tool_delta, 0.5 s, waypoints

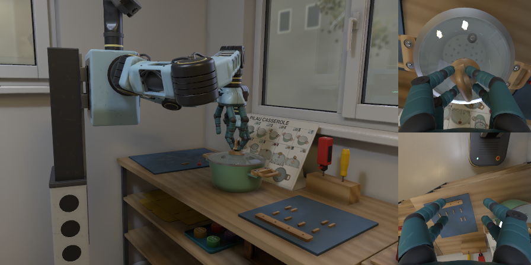R 95 157 971, 0 100 0, -37 0 93, 65, tips 19 -41 131, 19 40 131, -19 40 131, -19 -40 131. L 160 273 1317, 0 100 0, -74 0 67, 16, tips 19 8 130, 19 -24 130, -19 -10 130, -19 23 130. Base. Camera 446, 0 16 99, 100 -1 0

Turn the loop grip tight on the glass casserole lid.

R500500500500500500500t500500500i500500500m500500500r500500500 L500501511500500518485t500482490i500527489m500528483r500474489 B500500500
